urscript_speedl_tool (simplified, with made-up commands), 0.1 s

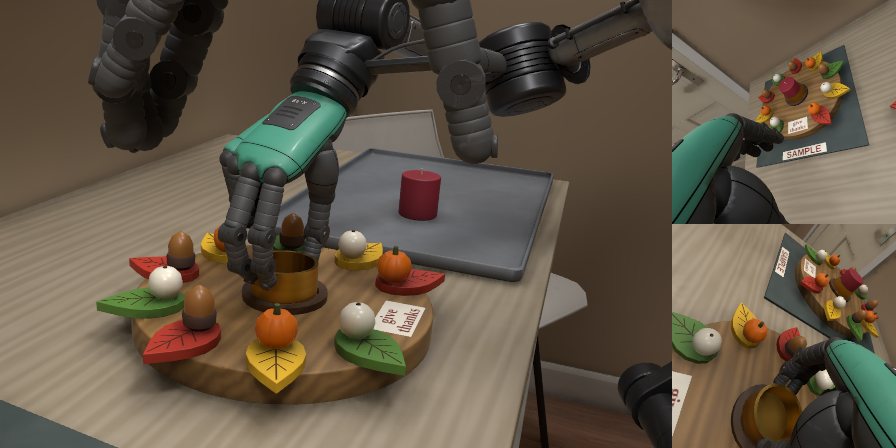R -30 224 554, -2 100 -2, -61 -3 -79, 49, tips 15 13 124, 24 76 125, 6 77 125, -10 43 56, -22 41 51. L -6 50 262, 0 100 0, 100 0 -7, 96, tips 15 12 123, 21 -106 124, 4 -106 125, -13 -107 122, -28 -104 102. Base. Camera 282, 2 32 95, 100 -6 0

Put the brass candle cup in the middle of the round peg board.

right: speedl(in_tool([-0.003, -0.003, 0.024, -0.01, -0.08, 0.00]), a=5)
right: rq_move(164)
right: set_thumb([0.000, 0.000, 0.000])
right: set_index([0.000, 0.000, 0.000])
right: set_middle([0.000, 0.000, 0.000])
right: set_ring([0.000, 0.000, 0.000])
right: set_little([0.000, 0.000, 0.000])
left: speedl(in_tool([0.000, 0.000, 0.000, 0.00, 0.00, 0.00]), a=5)
left: rq_move(0)
left: set_thumb([0.000, 0.000, 0.000])
left: set_index([0.000, 0.000, 0.000])
left: set_middle([0.000, 0.000, 0.000])
left: set_ring([0.000, 0.000, 0.000])
left: set_little([0.000, 0.000, 0.000])
set_base([0.000, 0.000, 0.00])
